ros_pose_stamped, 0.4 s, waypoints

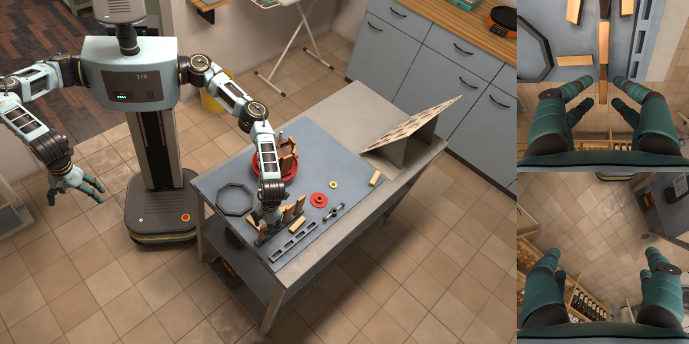R 554 -133 341, 0 0 -100, 0 100 0, 112, tips 19 -66 131, 19 66 131, -19 66 131, -19 -66 131. L 584 443 143, 0 0 -100, 82 57 0, 26, tips 19 21 131, 19 -21 131, -19 -21 131, -19 21 131. Base. Camera 1187 241 1285, -58 14 -80, 12 99 9
right_pose: {position: {x: 0.5540, y: -0.1330, z: 0.3414}, orientation: {x: -0.001, y: -1.000, z: 0.000, w: 0.000}}
right_gripper: {position: 0.1117}
right_thumb: {thumb_x: 0.0186, thumb_y: -0.0658, thumb_z: 0.1312}
right_index: {index_x: 0.0186, index_y: 0.0657, index_z: 0.1312}
right_middle: {middle_x: -0.0186, middle_y: 0.0657, middle_z: 0.1312}
right_ring: {ring_x: -0.0186, ring_y: -0.0657, ring_z: 0.1312}
left_pose: {position: {x: 0.5835, y: 0.4428, z: 0.1432}, orientation: {x: 0.461, y: 0.887, z: 0.001, w: 0.000}}
left_gripper: {position: 0.0264}
left_thumb: {thumb_x: 0.0186, thumb_y: 0.0212, thumb_z: 0.1309}
left_index: {index_x: 0.0186, index_y: -0.0214, index_z: 0.1312}
left_middle: {middle_x: -0.0186, middle_y: -0.0212, middle_z: 0.1307}
left_ring: {ring_x: -0.0186, ring_y: 0.0211, ring_z: 0.1306}
base: {forward: 0.0000, left: 0.0000, turn_left: 0.000}

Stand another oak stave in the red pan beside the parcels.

right_pose: {position: {x: 0.5537, y: -0.1329, z: 0.3416}, orientation: {x: -0.001, y: -1.000, z: 0.000, w: 0.000}}
left_pose: {position: {x: 0.5832, y: 0.4428, z: 0.1431}, orientation: {x: 0.461, y: 0.887, z: 0.002, w: 0.000}}
left_gripper: {position: 0.0172}
left_thumb: {thumb_x: 0.0185, thumb_y: 0.0172, thumb_z: 0.1309}
left_index: {index_x: 0.0186, index_y: -0.0164, index_z: 0.1312}
left_middle: {middle_x: -0.0186, middle_y: -0.0172, middle_z: 0.1307}
left_ring: {ring_x: -0.0186, ring_y: 0.0171, ring_z: 0.1306}
base: {forward: 0.0001, left: 0.0003, turn_left: 0.000}
